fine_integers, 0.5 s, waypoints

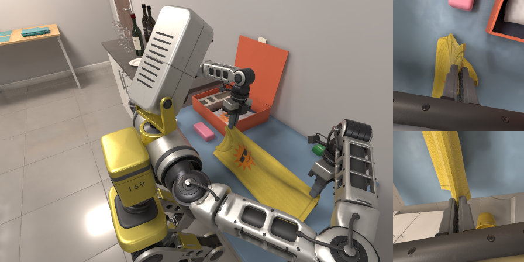R 393 -315 137, -19 -1 -98, 98 7 -19, 5. L 363 70 137, -18 -1 -98, 98 7 -18, 5. Base. Camera -67 -502 687, 33 70 -63, 89 -45 -4
39259,-31485,13731,-20476,-21986,2043,463,36263,7019,13724,-20550,-22014,1932,489,0,0,0

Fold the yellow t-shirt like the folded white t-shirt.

41858,-31299,10689,-19950,-21388,3247,670,38915,7251,10620,-19950,-21397,3071,641,-10,0,0
